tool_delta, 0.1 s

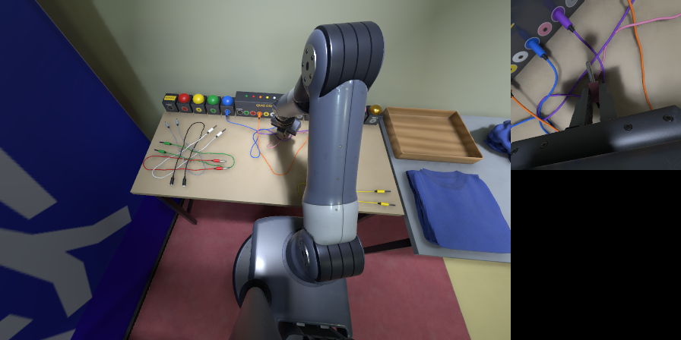R 137 662 543, 17 94 30, 85 1 -53, 12. Base. Head 5 62. Camera 729, 0 88 47, 100 0 0

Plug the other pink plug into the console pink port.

R531484518511499470488
